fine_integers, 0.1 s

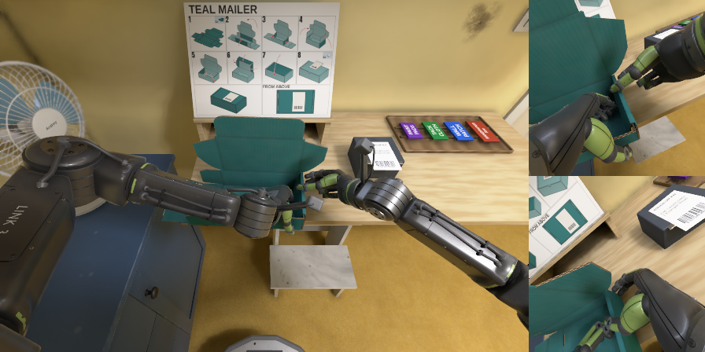R 502 -109 925, 28 84 -47, 76 -49 -43, 46, tips 14 15 125, 24 76 126, 7 76 126, -10 41 66, -22 39 60. L 428 -66 882, 2 -35 -94, -100 2 -3, 69, tips 15 -4 124, 21 -89 126, 4 -87 125, -12 -83 121, -27 -85 109. Base. Head 0 49. Camera 100 0 1409, 66 0 -75, 0 -100 0
50202,-10942,92485,-20204,-7913,-8352,4587,1450,1546,12469,2402,7629,12573,688,7638,12554,-967,4061,6594,-2165,3917,5977,42788,-6579,88202,20158,-20589,3882,6892,1507,-396,12396,2082,-8870,12567,397,-8706,12536,-1179,-8279,12098,-2747,-8471,10925,0,0,0,18,8496

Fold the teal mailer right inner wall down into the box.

48425,-11035,92015,-19929,-6980,-7373,4415,611,1685,12376,2401,7646,12575,691,7631,12558,-967,4060,6601,-2149,3920,5987,42694,-6539,87774,20168,-20514,3747,6728,1494,-611,12435,2148,-8820,12568,392,-8639,12567,-1273,-8264,12138,-2797,-8520,10879,-11,14,6,24,8495
